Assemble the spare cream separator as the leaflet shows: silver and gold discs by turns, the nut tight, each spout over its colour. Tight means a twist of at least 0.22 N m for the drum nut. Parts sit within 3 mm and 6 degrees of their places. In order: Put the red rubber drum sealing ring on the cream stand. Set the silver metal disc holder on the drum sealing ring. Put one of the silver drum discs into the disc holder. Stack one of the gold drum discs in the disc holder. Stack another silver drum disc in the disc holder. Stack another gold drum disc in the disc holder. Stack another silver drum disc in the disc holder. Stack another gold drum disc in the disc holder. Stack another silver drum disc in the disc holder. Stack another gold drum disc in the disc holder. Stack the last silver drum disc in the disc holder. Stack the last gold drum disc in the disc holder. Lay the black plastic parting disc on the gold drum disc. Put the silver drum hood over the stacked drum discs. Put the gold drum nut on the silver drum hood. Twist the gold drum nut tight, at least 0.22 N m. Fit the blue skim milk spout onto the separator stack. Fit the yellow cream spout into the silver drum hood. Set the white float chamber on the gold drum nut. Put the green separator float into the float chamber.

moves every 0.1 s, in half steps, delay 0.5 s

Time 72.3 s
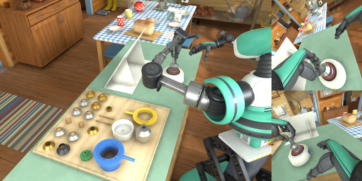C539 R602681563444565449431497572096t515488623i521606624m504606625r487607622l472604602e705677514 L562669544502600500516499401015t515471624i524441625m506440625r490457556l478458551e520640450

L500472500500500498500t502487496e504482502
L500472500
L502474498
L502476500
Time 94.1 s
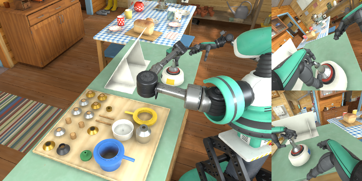C539 R603681563444565449431497572096t515488623i521606624m504606625r487607622l472604602e705676514 L563674542506597522514521403036t515488612i515419612m506455581r490460566l479460559e514643438

L415526427496482496500
L413528430494482496500
L409526432494482496500
L409526434496482494500
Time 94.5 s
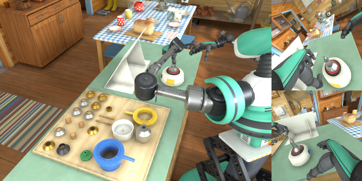C539 R603681563444565449431497572096t515488623i521606624m504606625r487607622l472604602e705676514 L552668532504598521523520405036t515488612i515419612m506456576r490460566l479460559e511641426

L407526434496482494500
L406526436496482496500
L404526440496480496500
L404526442498480494500e517504449
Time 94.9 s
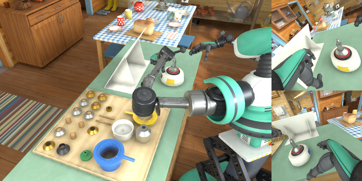C539 R603681563444565449431497572096t515488623i521606624m504606625r487607622l472604602e705676514 L534674517505598519536516408036t515488612i515419612m506457574r490460566l479460559e509644406

L402526444498482494500e517508457
L400526446498482496500
L398528449496482496500
L397526451498480496500
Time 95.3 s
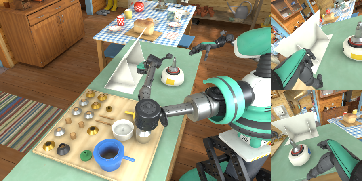C539 R603681563444565449431497572096t515488623i521606624m504606625r487607622l472604602e705676514 L515679504507598517547512413036t515488612i515419612m506457574r490460566l479460559e512644389

L397526453498480494500
L397526455498482494500
L397526459498482496500
L395526461500482496500
